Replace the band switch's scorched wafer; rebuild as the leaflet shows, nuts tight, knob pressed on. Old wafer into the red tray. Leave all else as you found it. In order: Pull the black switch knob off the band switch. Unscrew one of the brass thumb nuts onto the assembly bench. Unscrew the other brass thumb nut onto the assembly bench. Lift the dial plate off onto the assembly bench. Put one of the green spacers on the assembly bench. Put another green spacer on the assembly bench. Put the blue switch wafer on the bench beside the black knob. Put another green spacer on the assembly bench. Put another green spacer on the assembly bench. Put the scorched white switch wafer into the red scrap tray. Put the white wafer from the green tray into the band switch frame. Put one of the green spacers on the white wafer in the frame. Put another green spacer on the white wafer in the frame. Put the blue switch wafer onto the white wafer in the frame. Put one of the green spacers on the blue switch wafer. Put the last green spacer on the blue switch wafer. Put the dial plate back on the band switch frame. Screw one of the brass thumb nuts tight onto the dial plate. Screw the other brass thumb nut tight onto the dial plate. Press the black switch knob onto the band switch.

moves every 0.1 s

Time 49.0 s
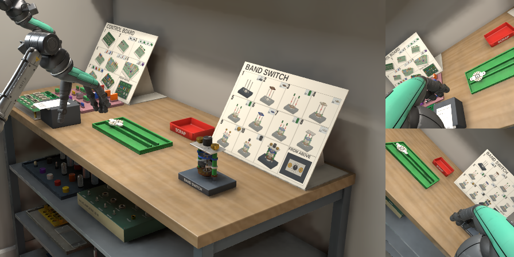C519 R429606585501600500566499575096t515488623i521606624m504606625r487607622l472604602e376615518 L383594687501600500434501424096t515512623i521394624m504394625r487393622l472396602e292567707

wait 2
Ri501500500r500489501l500498501
Ri502500500m501500500r500458494l502476507
Rm502500500r502436467l506446496
Rm502500500r503447447l507438468
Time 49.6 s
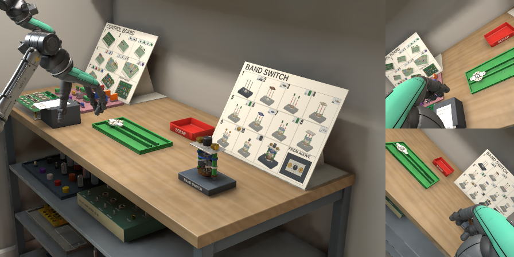C519 R429606585501600500566499575096t515488623i522605624m504606625r487579621l473591608e376615518 L383594687501600500434501424096t515512623i521394624m504394625r487393622l472396602e292567707

Ri501500500r502475452l504461454
Rl501487464
Rl501500485
Rr500500498l501500497
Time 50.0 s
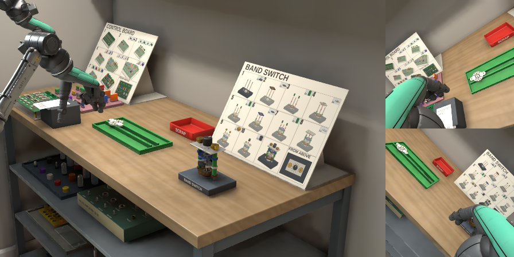C519 R429606585501600500566499575096t515488623i524605624m506606625r490540568l478539564e376615518 L383594687501600500434501424096t515512623i521394624m504394625r487393622l472396602e292567707

Rl501500498 B501496504
B505485516
Rl500500498 B511471532
Rl500500498 B516458546
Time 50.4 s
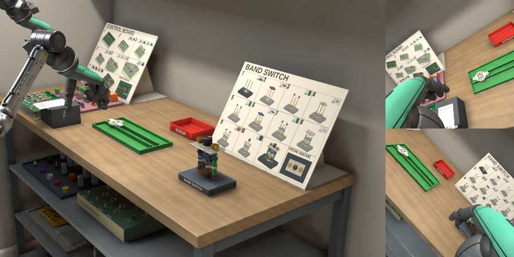C519 R434605590501600500562499578096t515488623i524605624m506606625r490540567l479539562e386615520 L383593690501600500438501422096t515512623i521394624m504394625r487393622l472396602e293567705

R507504499 B519449555
B521444560
B522445560
B520450555
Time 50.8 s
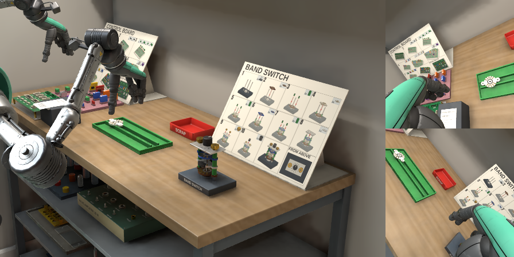C519 R456606604500600501550499586096t515488623i524605624m506606625r490540567l478539560e421615530 L391594695500600501450501413096t515512623i521394624m504394625r487393622l472396602e299567697

B516459546
B511470533
B505485517
hold
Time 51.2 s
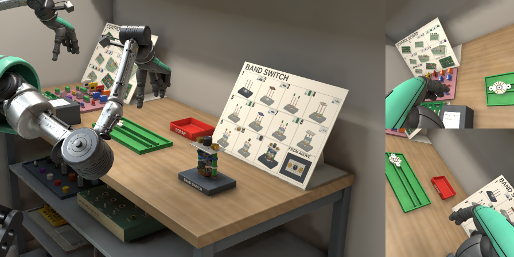C519 R472607620500600500539500592096t515488623i524605624m506606625r490540567l478539560e441615539 L396594703500600500461500408096t515512623i521394624m504394625r487393622l472396602e303567693

hold
hold
hold
hold
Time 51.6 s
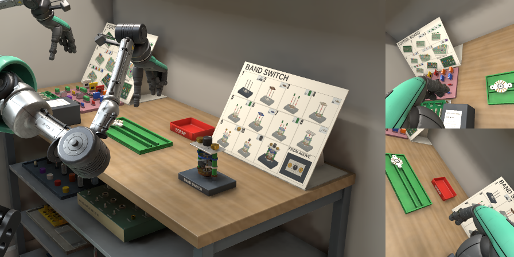C519 R469606620501600500539499592096t515488623i524605624m506606625r490540567l478539560e440615539 L393594702501600501461501408096t515512623i521394624m504394625r487393622l472396602e302567693

hold
hold
hold
hold
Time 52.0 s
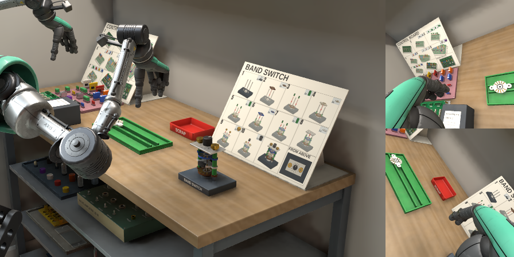C519 R470606620501600500539499592096t515488623i524605624m506606625r490540567l478539560e440615539 L394594702500600501461501408096t515512623i521394624m504394625r487393622l472396602e302567693

hold
R510500498500503500500t500504501i500493501m500496500
R521500495500506500500t500509501i500488501m500491500
R535500492500510500500t500511501i500486501m500488500
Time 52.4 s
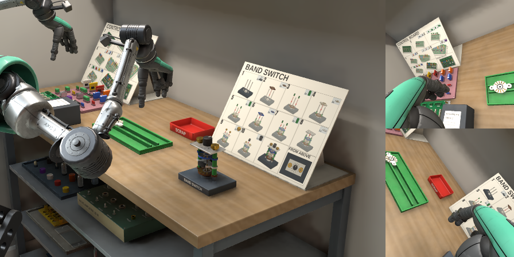C519 R474606619500600500543499590094t515492624i524598625m506602625r490540567l478539560e441615539 L395594702500600501461501408096t515512623i521394624m504394625r487393622l472396602e302567693

R546500489500514500500t500513500i500488500m500488500
R553500486500518500500t500512500i500489500m500488500
R555500483500520500500t500513500i500489500m500488500e505489502
R552500482499520499500t500514500i500489500m500488500
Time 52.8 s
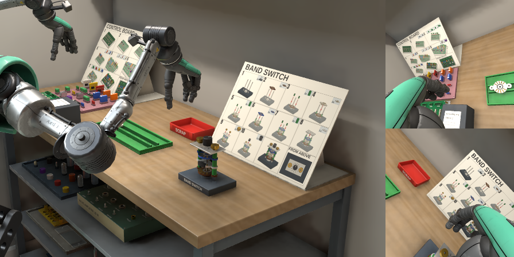C519 R495607613499600500563500578063t515507624i524584626m506587625r490540567l478539560e443612541 L395594702500600501461501408096t515512623i521394624m504394625r487393622l472396602e302567693

R547500481499519499500t500513500i500489500m500488500
R535500486500515499500t500510500i500495500m500490500
R524500490500510499500t500502500i500496500m500495500
R512500495500506499500t500502500m500497500
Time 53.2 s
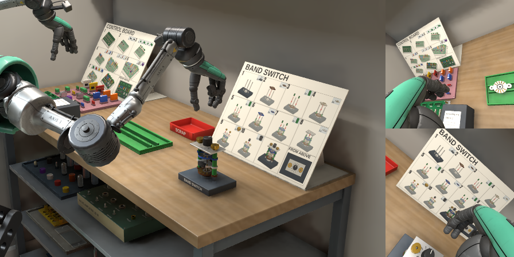C519 R509607607499600500577501564040t515519624i524574626m506575625r490540567l478539560e445609543 L395594702500600501461501408096t515512623i521394624m504394625r487393622l472396602e302567693

Rt500503499i500496499m500498499r500501499l501500499
Rt501515497i499491498m500492498r500500497l501500497
Rt500502500i500499500m500498500r500500499l500500499
R500501500t500497501i500503501m500501501r500500501
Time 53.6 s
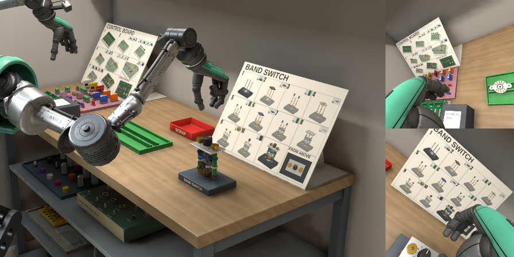C519 R511607607500600500579500561025t516528623i523568624m506569624r490540565l479539558e445609543 L394594702500600501461501408096t515512623i521394624m504394625r487393622l472396602e302567693

R499508500l500500501
R499516500
R498526500
R497532500
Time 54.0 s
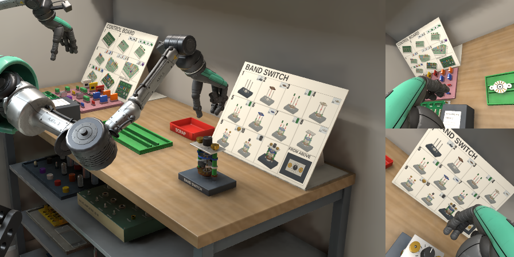C519 R511613607500600500579500561037t515521624i523573626m506573625r490540566l479539559e443611541 L394594702500600501461501408096t515512623i521394624m504394625r487393622l472396602e302567693

R497528500e489507489
R498519500e492504492
R499509500
R500503500
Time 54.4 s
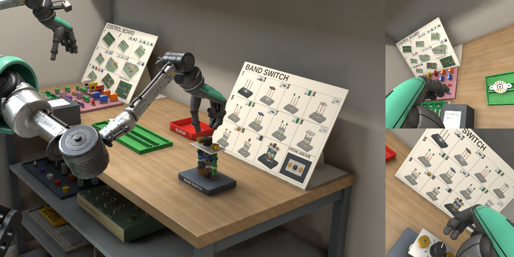C519 R510622607500600500579500561037t515521624i523573626m506573625r490540566l479539559e440614538 L395594702500600501461501408096t515512623i521394624m504394625r487393622l472396602e302567693

hold
hold
R501507499
R501515499
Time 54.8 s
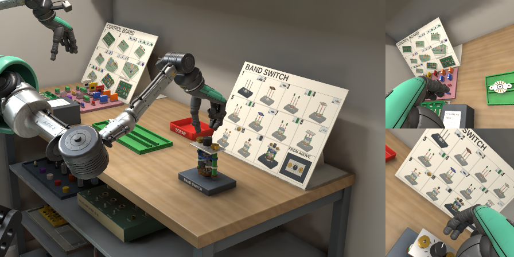C519 R510623607500600500579500561037t515521624i523573626m506573625r490540566l479539559e440614538 L395594702500600501461501408096t515512623i521394624m504394625r487393622l472396602e302567693

R501519499
R500517500
R500510500
hold
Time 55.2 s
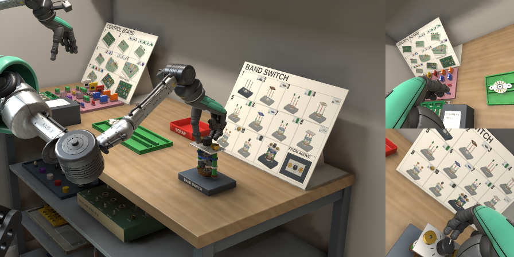C519 R511630606500600500579500561037t515521624i523573626m506573625r490540566l479539559e438616536 L395594702500600501461501408096t515512623i521394624m504394625r487393622l472396602e302567693

R500500500
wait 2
R499500500
R499502500
R500503500
R500503500
